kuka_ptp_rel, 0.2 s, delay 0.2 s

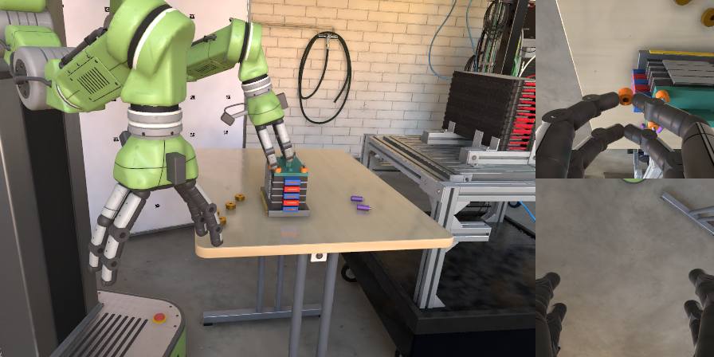R joints 34 -20 74 56 124 142 38, 411 -423 840, 0 0 -100, 61 79 0, 126, tips 18 -74 147, 18 74 147, -18 74 147, -18 -74 147. L joints -36 -15 76 46 22 -116 0, 507 -19 852, 33 12 -94, -32 95 1, 11, tips 18 14 146, 18 -13 146, -18 -7 144, -18 6 144. Torso joints 662. Base. Camera 606 -847 1099, -14 93 -33, 98 17 5

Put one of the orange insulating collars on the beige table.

R: PTP_REL {A1 0.01, A2 -0.06, A3 0.03, A4 0.04, A5 0.00, A6 0.01, A7 -0.02}
L: PTP_REL {A1 -2.59, A2 5.61, A3 -8.20, A4 -4.45, A5 -4.32, A6 7.90, A7 1.55}
L: GRIP(0.0)
L: SET_middle({middle_x 0.0, middle_y 1.4, middle_z -0.2})
L: SET_ring({ring_x 0.0, ring_y -1.4, ring_z -0.2})
